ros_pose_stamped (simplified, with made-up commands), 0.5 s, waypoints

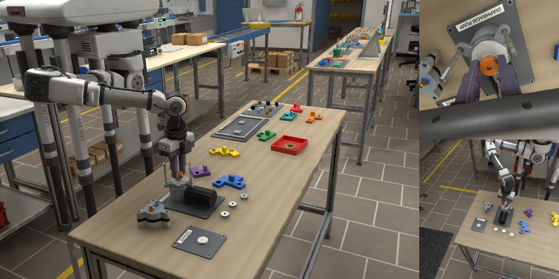R 577 -93 100, -1 -2 -100, -4 100 -1, 23. Base. Camera 1315 -788 628, -61 70 -39, 76 64 -4
pose: {position: {x: 0.5770, y: -0.0926, z: 0.1002}, orientation: {x: 0.022, y: -1.000, z: 0.008, w: 0.006}}
gripper: {position: 0.0234}
base: {forward: 0.0000, left: 0.0000, turn_left: 0.000}

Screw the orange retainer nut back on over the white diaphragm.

pose: {position: {x: 0.5772, y: -0.0914, z: 0.1002}, orientation: {x: -0.561, y: -0.828, z: 0.007, w: 0.006}}
gripper: {position: 0.0202}
base: {forward: 0.0000, left: -0.0001, turn_left: 0.000}
